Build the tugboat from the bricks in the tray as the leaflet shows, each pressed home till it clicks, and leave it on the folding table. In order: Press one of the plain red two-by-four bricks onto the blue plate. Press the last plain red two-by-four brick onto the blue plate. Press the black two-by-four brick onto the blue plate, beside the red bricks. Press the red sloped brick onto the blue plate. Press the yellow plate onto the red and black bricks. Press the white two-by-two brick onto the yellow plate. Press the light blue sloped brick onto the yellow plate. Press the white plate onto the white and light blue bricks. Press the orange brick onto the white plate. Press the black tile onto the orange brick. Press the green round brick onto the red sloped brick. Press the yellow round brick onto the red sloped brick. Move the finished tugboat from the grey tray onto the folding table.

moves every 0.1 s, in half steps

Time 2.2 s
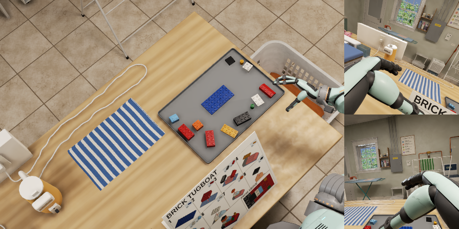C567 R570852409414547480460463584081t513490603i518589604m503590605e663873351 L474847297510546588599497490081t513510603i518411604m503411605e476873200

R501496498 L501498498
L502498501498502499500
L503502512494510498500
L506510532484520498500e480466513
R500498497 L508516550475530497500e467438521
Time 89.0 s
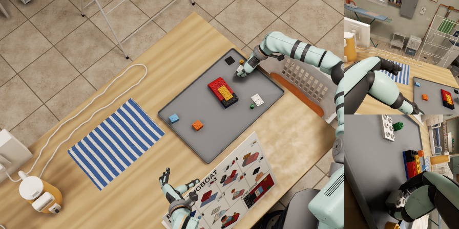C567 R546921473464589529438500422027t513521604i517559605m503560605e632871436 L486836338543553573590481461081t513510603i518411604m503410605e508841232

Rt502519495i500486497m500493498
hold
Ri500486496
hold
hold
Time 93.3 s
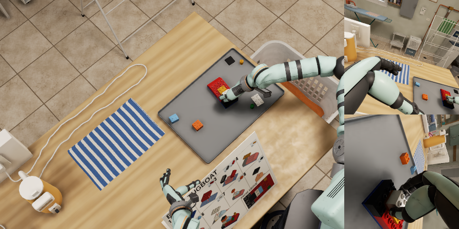C567 R530914441475589539415500447025t511520604i517558605m503559605e630860437 L486836337543553573590481460081t513510603i518411604m503410605e508840232

hold
hold
R501502501t503521494i500487497m500493498
R503492497t500501500i500500501m500499500
R503492497t500499500i500501500m500501500
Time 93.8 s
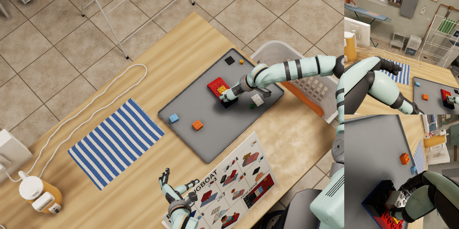C567 R529914441476589538415500447028t511519605i517559606m503559606e630859437 L485836338544553573590480461081t513510603i518411604m503410605e508841232

R504492496t500499500i500501500m500502500
Rt500499499i500502499
R504488496t500498500i500502500m500503500
R500468497t501493500i500507500m500505500
R494450497500502500500t501495500 L500498497
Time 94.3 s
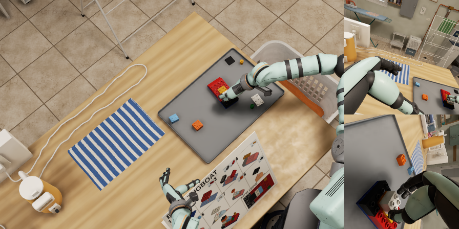C567 R529909441476589538415500447037t511514604i517564605m503564606e631857437 L486836338543553573590481460081t513510603i518411604m503410605e508840231

R473446488499512504500t502497500i501503500m500502500
R447450477497524509500t502505500i501496500m501496500
R429464470493534510500t501506500m501494500
R414480465488538513500i500495500m500494500
R407492464480540509500t500505500i500495500m500494500
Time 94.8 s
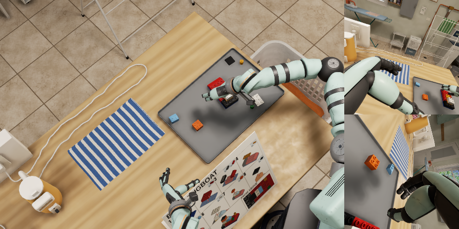C567 R511900434480591537404490473030t513518604i518561605m503560606e617862437 L486836338543553573590481461081t513510603i518411604m503410605e508840232

R406498465473540505500t500504500i500495500m500494500
R406500465472540503500t500504500i500495500m500494500
R409502465470540502500t500504500i500495500m500494500
R412506468467538496500t500504500i500495500m500494500
R416510469467536491500t500504500i500495500m500494499
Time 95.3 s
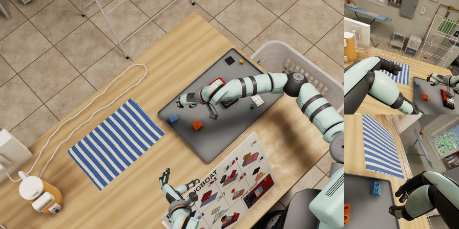C567 R486902425492599514401490514016t513523604i518554605m503551606e588871429 L486836338543553573590481461081t513510603i518411604m503410605e508840231

R429520473473532488500t500504500i500495500m500495499
R443526479479526488500t500505500i500495500
R467532485487516493500t500505500i500495500
R487532493493508499500t500505500
R497520497t500502499i500498499
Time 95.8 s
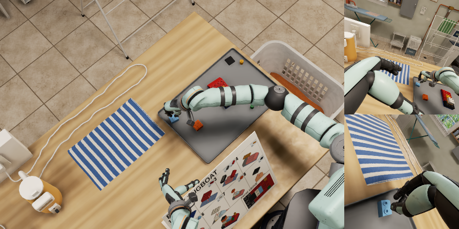C567 R474910421500600500405501531005t513530605i518547606m503547605e571872417 L486836337543553573590481461081t513510603i518411604m503410605e508840231

Rt501510497i499493497m500496499
Rt500502499i500498499m500501500
R503498500t500508498i500495499m500498500
R503500500t501512495i500492497m500497498
R504512501t502515494i499490496m500495498
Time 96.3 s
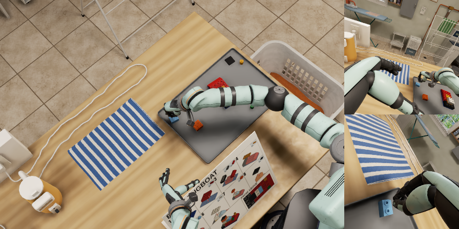C567 R474911421500600500405500531000t513537602i518543604m503544604e571873417 L486836337543553573590481460081t513510603i518411604m503410605e508840231

R506526503501498501500t500496502i500503501m500502501
R504526501
R503518500i501504501
R501512499i500502501
R503506497i500501500
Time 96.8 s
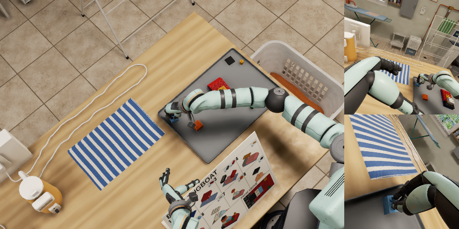C567 R475917421500600500405499530002t512532604i518547606m503546605e571876416 L486836337543553573590481460081t513510603i518411604m503410605e508840231

R510504498
R516504504
R526504508
R533504509t500497501i500498500
R530504509i500497500
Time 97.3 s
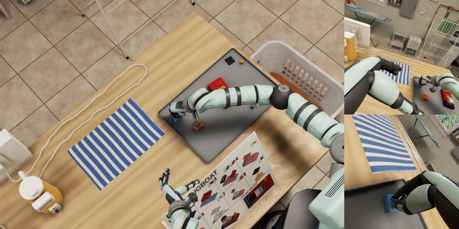C567 R480917423499600500405499530001t513534604i518548606m503546605e576877420 L486836337544552573590481460081t513510603i518411604m503410605e508840231

R523504508t500496501i500497499
Rt499496501
Rt499495501i499496498
R504504501
Rt498495501i499496499
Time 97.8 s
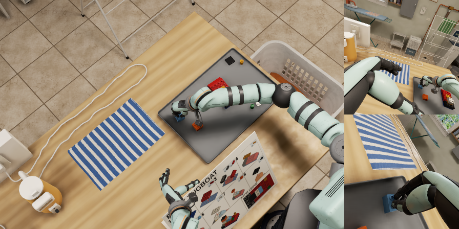C567 R481917423499600500405499530001t514534604i518548605m503546605e578877421 L486836337544553573590481460081t513510603i518411604m503410605e508840231

Rt498495501i500496499
R504496501t498494501i500496499
R504488501t498491501i500500499m500503500
R503472500503496497500t498486500i500509500m500509500
R503460497507488498500t500487500i500516501m500514500
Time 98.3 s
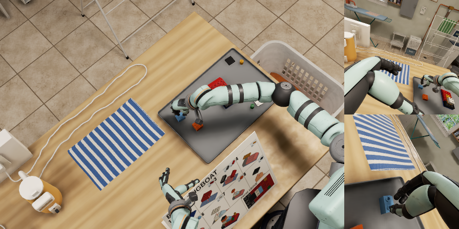C567 R481913424501600502404500528015t511523605i518549605m503551605e578876422 L486836338544553573590481460081t513510603i518411604m503410605e508840231

R503468494513478498500t501487500i500519501m500515500
R501482493520468497500t501492500m500512500
R501490493525458497500
R503494491528452499500
R503496491530450501500
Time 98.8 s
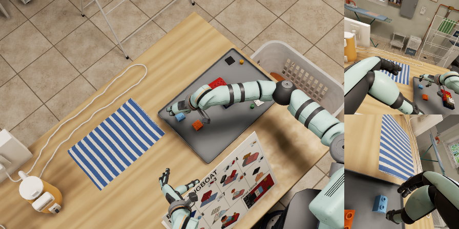C567 R481910423497597524400500491040t512513605i518565605m503566605e578874422 L486836337544553573590481460081t513510603i518411604m503410605e508840231

R503496491530450504500
R504500493527452507500
R506504494523458508500
R504510496517468508500
R503514497511478505500
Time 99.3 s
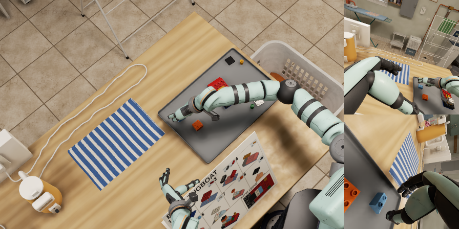C567 R481912422479589540411500454040t512513605i518566605m503566605e582876424 L486836337543553573590481460081t513510603i518411604m503410605e508840231

R501508499506490503500
hold
R503498497500500500500
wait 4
R503496500
hold
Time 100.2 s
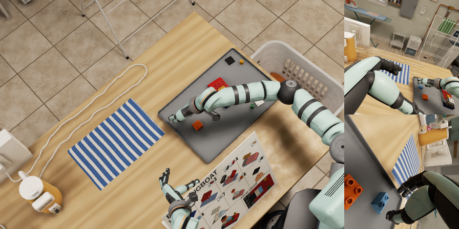C567 R481913422477588541413500451040t512513605i518566605m503566605e583877425 L486836338543553573590481460081t513510603i518411604m503410605e508840231

hold
hold
R504512498500496500500
R506528500500494500500
R504530501
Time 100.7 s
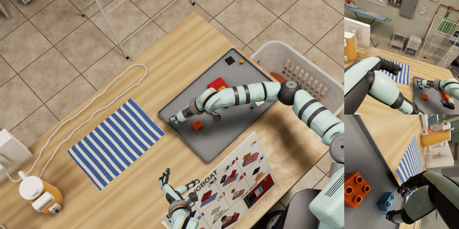C567 R482917422476588540414500449040t512513605i518566605m503566605e584879424 L486836337543553573590481460081t513510603i518411604m503410605e508840231

R503526500
R503520500
R503514497
R503508497
hold
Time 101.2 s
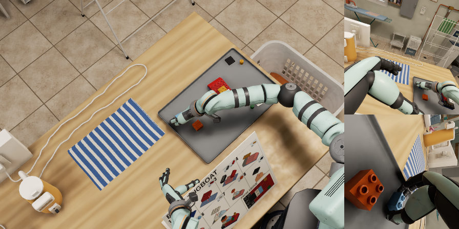C567 R482922422476588540414500449040t512513605i517566605m503566605e584882424 L486836337543553573590481460081t513510603i518411604m503410605e508840231

hold
Rt500504500i500497500m500497500
Rt500510500i500491500m500492500
Rt500513500i500488500m500488500
Rt500506500i501493500m500494500
Rt501506498i500497499m500499499
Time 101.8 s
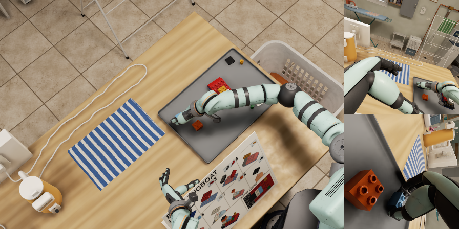C567 R482922422476588540414500449028t512519605i517559606m503559606e584882424 L486836337543553573590481460081t513510603i518411604m503410605e508840231

Rt502515496i500494498m500498498
Rt502522493i500489496m500495497
Rt502520494
Rt502520494i500486497m500492498
Rt501517495i500487497
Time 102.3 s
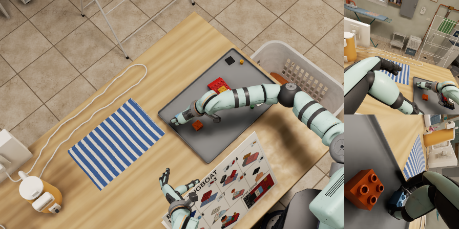C567 R482922422476588540414500449026t513521604i517560605m503560605e584882424 L486836337543553573590481460081t513510603i518411604m503410605e508840231

Rt501519494i500486497
hold
hold
R501478499
R506458500500498500500
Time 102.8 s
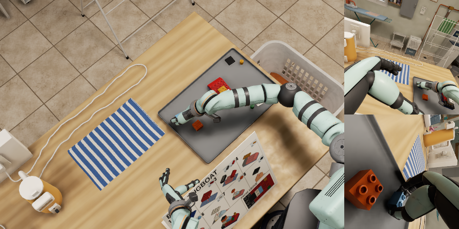C567 R482920422476588540414500449026t513521604i518559605m503560605e584881424 L486836338544553573590481460081t513510603i518411604m503410605e508840231

R524444512t501514497i499491498m501494499
R547440526
R566450535500498500500t501515496i499490498m501494498
R576462542t501518495i500489497m500493498
R580470546500498500500t502520494i500488497m500493497
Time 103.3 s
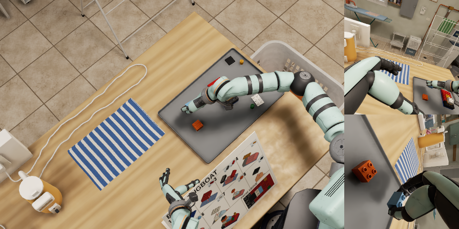C567 R495907430475588540415500448026t512520605i517559605m504559605e597874432 L486836337544553573590481460081t513510603i518411604m503410605e508840231

R583476549500496500500t502521493i500487496
R583480549
R582482548499498499500
R582490548499498499500e574460510
R577500544500498500500
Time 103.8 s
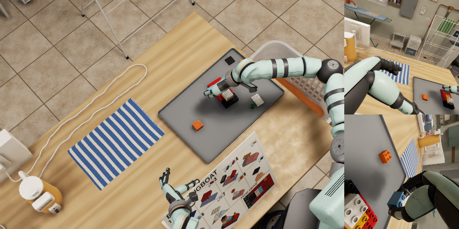C567 R517903443474588539416500445026t513521604i518559605m504560605e620864437 L486836338544553573590481460081t513510603i518411604m503410605e508840231

R554516530500498500500
R530530515t501517495i500489497m500493498
R513532507t501515496i500490498m500494498
R504524501t501514496i500491498
R501510496
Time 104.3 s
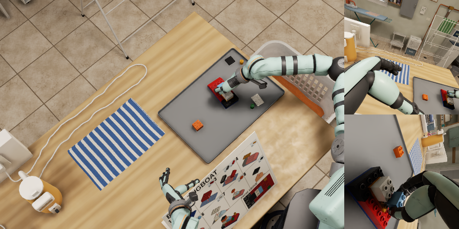C567 R525910448474588539417500444026t512520604i518559605m504560605e627863437 L486836338543553573590481461081t513510603i518411604m503410605e508841232

R501500496t501514497
R503498497
hold
hold
R504502496499498499500
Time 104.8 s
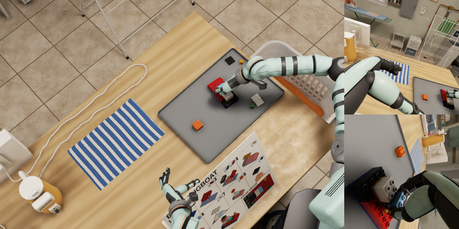C567 R525911448474588539417500445027t512520604i518559605m504559605e627863437 L486836338543553573590481461081t513510603i518411604m503410605e508841232

R506506494499496499500
R506504494
R504502496
R503500497
R500500497
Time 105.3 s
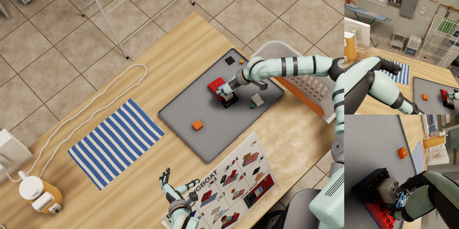C567 R526913447474589538418500443027t512520605i518559605m504559605e628864437 L486836338543553573590481460081t513510603i518411604m503410605e508841232

R500500497
Rt502516496i499491498m500495499
Rt502519495i499490498m500494499
Rt503521494i499488497
Rm500493498
R501496499
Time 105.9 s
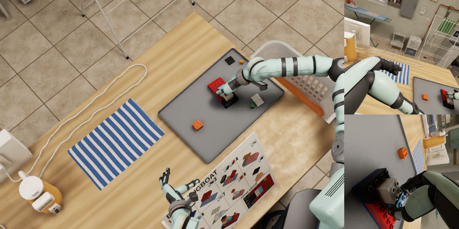C567 R526913447474589538418500443026t512520605i517559605m503559605e627864437 L486836338543553573590481460081t513510603i518411604m503410605e508841232

R501492499
R500492497499500499500t502518495i500490497m501494498
R500494497497500497500t501515496i500492498m501495498
R501498496
Rm500495499
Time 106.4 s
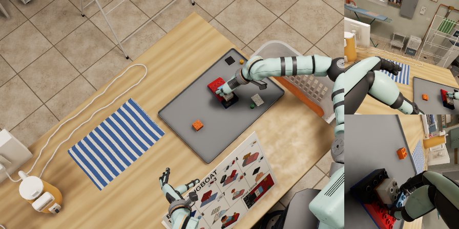C567 R526913447475590536418500443027t513520605i517559605m504559605e627864437 L486836338543553573590481461081t513510603i518411604m503410605e508841232

R503500497
R501500499
R501500499
Ri500491498m500494498
hold
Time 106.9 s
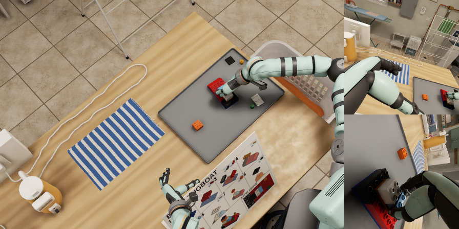C567 R526913447475590537418500443027t512520604i517559605m504560605e627864437 L486836338543553573590481461081t513510603i518411604m503410605e508841232

Rt502517496i500490498
Rt502522493i500486496m500492497
R501502499t504534486i500478493m500488496
R500506500499500499500t505538482i499475491m500486495
R500508500
R500512500t505538481i499475490m501486495
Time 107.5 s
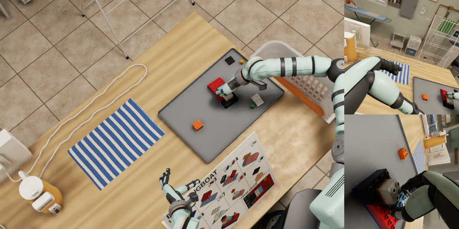C567 R526914447475590536418500443025t511521604i515559605m503559605e626865437 L486836337543553573590481460081t513510603i518411604m503410605e508841232

R499516501
R499516504
R500514503
R500516503
hold
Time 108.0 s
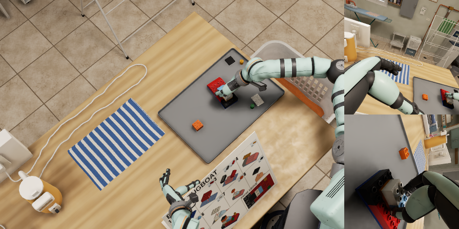C567 R526915447475590536418500443025t510521604i513559605m503559605e626866437 L486836337543553573590481460081t513510603i518411604m503410605e508841232

hold
hold
R501504501t504521494i503487497m500493498
R503494497t500501500i499500500m500499500
R503492497t500499500i499501500m500501500
Rt500499500i499501500m500502500
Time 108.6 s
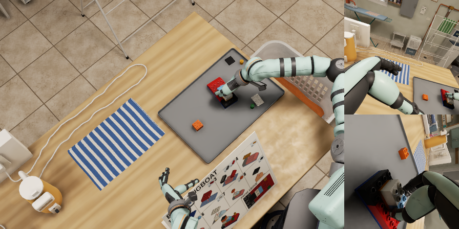C567 R526914447476590536418500443029t510519604i513560605m503560605e626865437 L485836338544553573590480461081t513510603i518411604m503410605e508841232

Rt500499500i499502500m500502500
R504488496t500498500i499502500m500502500
R503464497t501493500i501505500m501504500
R501446499t502495500i501504500m501503500
R500460497i503502500
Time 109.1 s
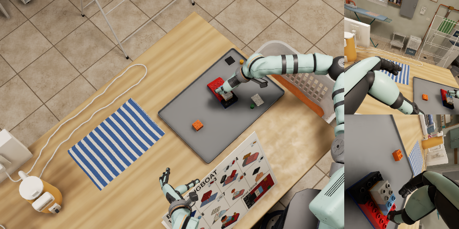C567 R526907447475590536418500443039t511513604i513565605m503565605e627862437 L486836338543553573590481460081t513510603i518411604m503410605e508840232

Rt502500500
hold
Ri503500500
hold
Rt500497501i501504501m500496498
Rt500490501i498512501m500483489
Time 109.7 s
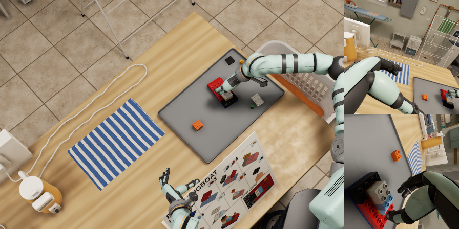C567 R526906447476590536418500443040t512512605i517567606m503563604e627861437 L486836338543553573590481460081t513510603i518411604m503410605e508841232

Rt500482500i496519500m501476476
Rt501480498i496520498m502477465
Rt501484498m502487469
hold
hold
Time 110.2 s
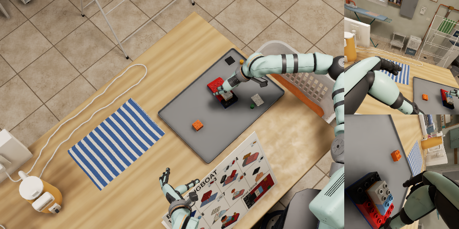C567 R526906447476590536418500443060t513490603i513589604m505537565e627861437 L486836338543553573590481461081t513510603i518411604m503410605e508841232

Rm500500497
R504494498t500507501i500498501
R518484495496502496500t500510499i500492501
R535476492489502492500t500512494i500489496
R559486493481504488500t500513488i500489492
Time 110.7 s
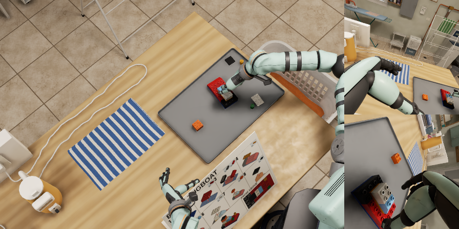C567 R531904446480593531417500444044t513501601i513578603m505537563e629858437 L486836338544553573590481460081t513510603i518411604m503410605e508841232

R578502491474506484500t500511488i500488487
R587516490468504481500t500509492i500490490
R587526490468504481500t500504496i500496494
R576532490473504482500t500503498i500497498
R563536492478504485500
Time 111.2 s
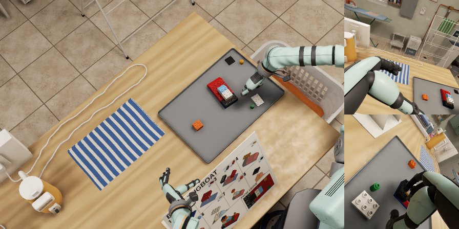C567 R554911443497600505415500448028t513512591i513568592m505537563e640846434 L486836338543553573590481460081t513510603i518411604m503410605e508841232

R544536495486502492500
R524530495493502496500
R510516496497500497500
hold
hold
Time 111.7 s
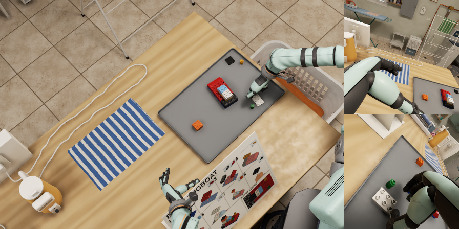C567 R558917442500600500414500449026t513513590i513566592m505537563e641847434 L486836338543553573590481460081t513510603i518411604m503410605e508841232

hold
hold
R503514497500502500500
R503530497e496520504
R503530497e492524506
R503526497
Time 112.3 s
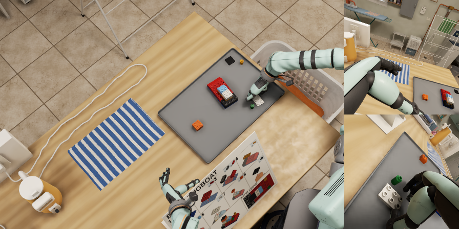C567 R558923442500600500414500449026t513513590i513566592m505537563e640850434 L486836338543553573590481461081t513510603i518411604m503410605e508841232

R503520497
R503514497
R503506497
hold
hold
Rt500502500i500497500
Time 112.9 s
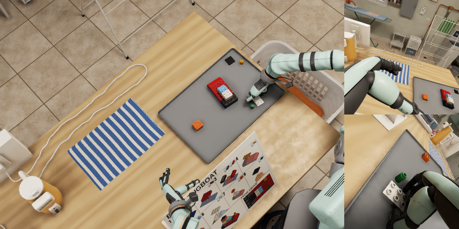C567 R558926442500600500414500449026t513513590i513566591m505537563e640853435 L486836338543553573590481461081t513510603i518411604m503410605e508841232

Rt501504500i501495500
hold
Rt501504500i501496501
Ri500496501
Ri500496501
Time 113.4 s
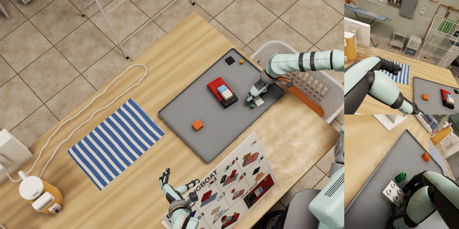C567 R558926442500600500414500449019t514517590i514560591m505537563e640853435 L486836338543553573590481460081t513510603i518411604m503410605e508841232

Rt499496501i500496501
Rt499498500i500500501
Rt500503499i501497499m500500499
Rt501509498i501493497m500500497
Rt501511498i502491497
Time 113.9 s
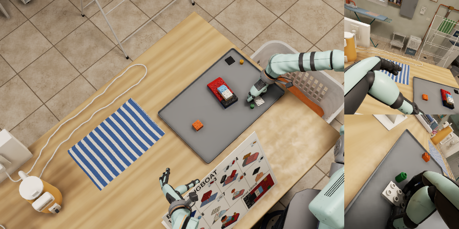C567 R558926442500600500414500449017t514518590i514558590m505537561e640853435 L486836338543553573590481460081t513510603i518411604m503410605e508841232

Rm500500497
Rt501510498i502490497m500500497
Ri501490497
Rm500500497
hold
R503494497
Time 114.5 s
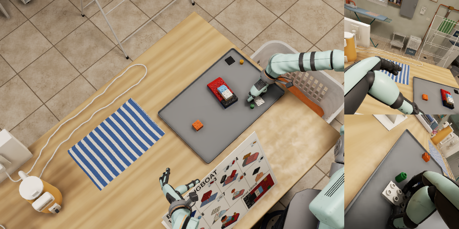C567 R558926442500600500414500449016t514519591i515558591m505537557e640853435 L486836338543553573590481460081t513510603i518411604m503410605e508841232

R501484499m500500498
R500470497
R497462497501500501500
R483456498511500508500m500500498
R463450501519498515500
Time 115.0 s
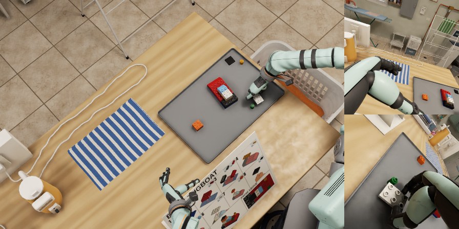C567 R556919442497600504414500449016t514518591i514558591m505537554e640847434 L486836338543553573590481460081t513510603i518411604m503410605e508841232

R438448504517496517500
R417448509512496514500
R407454513502498504500
R408464515490498493500
R424480510484496485500
